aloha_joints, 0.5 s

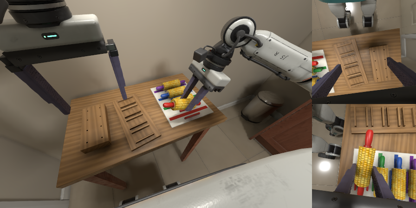R joints 74 63 -58 118 -79 94 -38, 395 -218 94, 2 30 -95, 100 5 4, 42. L joints 140 24 -111 103 134 -84 74, 368 76 222, 0 0 -100, -10 99 0, 128. Torso joints 275. Base. Head -16 49. Camera 145 -21 422, 64 -18 -75, -27 -96 0
[2.443, 0.410, -1.941, 1.797, 2.346, -1.469, 1.292, 1.00, 1.284, 1.103, -1.019, 2.059, -1.385, 1.634, -0.668, 0.33, 0.275, 0.000, 0.000, 0.000, -0.272, 0.848]

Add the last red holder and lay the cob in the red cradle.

[2.444, 0.410, -1.940, 1.797, 2.346, -1.468, 1.293, 1.00, 1.365, 1.026, -1.099, 2.020, -1.524, 1.860, -0.697, 0.31, 0.276, 0.000, 0.000, 0.000, -0.271, 0.848]
